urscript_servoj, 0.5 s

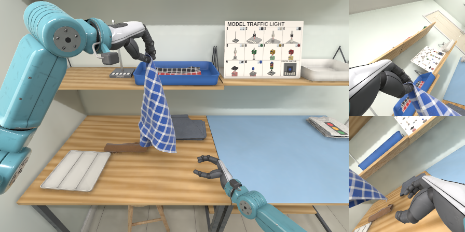R joints 20 29 -41 83 50 2 66, 545 -100 945, 35 91 -20, 93 -36 0, 49, tips 15 15 124, 21 79 125, 4 79 125. L joints 75 23 -33 102 46 -70 19, 587 71 1364, 53 -35 -77, -64 43 -64, 0, tips 15 -43 123, 21 -54 125, 4 -54 124. Torso joints 403. Base. Head 0 34. Camera 128 0 1478, 83 0 -56, 0 -100 0
servoj([0.3530, 0.5107, -0.7242, 1.4542, 0.8731, 0.0291, 1.1603]) # right
rq_move(125) # right
set_thumb([0.015, 0.015, 0.124]) # right
set_index([0.021, 0.079, 0.125]) # right
set_middle([0.004, 0.079, 0.125]) # right
servoj([1.3107, 0.4059, -0.5678, 1.7741, 0.8083, -1.2135, 0.3376]) # left
rq_move(255) # left
set_thumb([0.015, -0.043, 0.123]) # left
set_index([0.021, -0.054, 0.125]) # left
set_middle([0.004, -0.054, 0.124]) # left
set_torso([0.403])
set_base([0.000, 0.000, 0.0000])
set_head([0.0006, 0.5996])

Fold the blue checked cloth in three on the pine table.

servoj([0.5618, 0.5985, -1.0226, 1.3348, 0.9149, 0.2004, 1.3402]) # right
servoj([1.3141, 0.4203, -0.5153, 1.6276, 1.1323, -1.1298, 0.0219]) # left
set_thumb([0.017, -0.052, 0.119]) # left
set_index([0.021, -0.046, 0.122]) # left
set_middle([0.004, -0.052, 0.123]) # left
set_head([0.0028, 0.5999])
